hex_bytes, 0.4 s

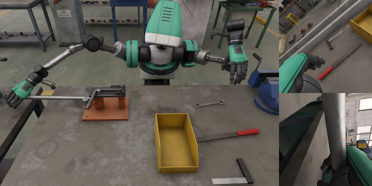R -672 662 705, -70 69 -21, 7 -22 -97, 21, tips 15 29 124, 21 65 125, 4 65 125, -12 66 122, -27 68 109. L 421 467 707, 0 100 0, -2 0 100, 96, tips 15 12 123, 21 -106 124, 4 -106 125, -13 -107 122, -28 -104 102. Camera 707, 0 64 77, 100 0 0

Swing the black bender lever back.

8018017FF800800800F0D8008008008008008008008008008008008008008008007FF801800800800800000800800800800800800800800800800800800800800800
